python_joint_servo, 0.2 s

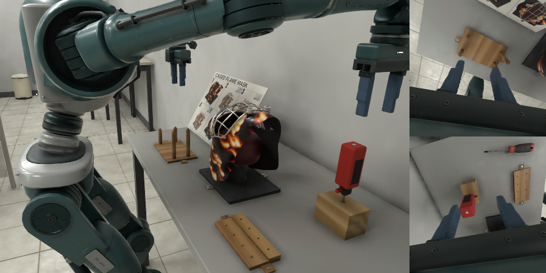R joints 111 44 -110 56 104 -95 94, 569 -403 337, 0 -2 -100, -99 -10 0, 64. L joints 115 75 -109 128 -82 90 -111, 345 300 271, 1 0 -100, 30 -95 0, 46. Torso joints 401. Base. Camera 66 -847 489, 30 89 -35, 95 -32 2
right.servo_j([1.946, 0.771, -1.922, 0.978, 1.822, -1.652, 1.636])
right.gripper.move(0.064)
left.servo_j([2.011, 1.308, -1.895, 2.229, -1.426, 1.577, -1.932])
left.gripper.move(0.046)
torso.move(0.401)
base.move(0.000, 0.000, 0.000)

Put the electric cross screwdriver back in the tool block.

right.servo_j([1.944, 0.769, -1.923, 0.975, 1.822, -1.653, 1.637])
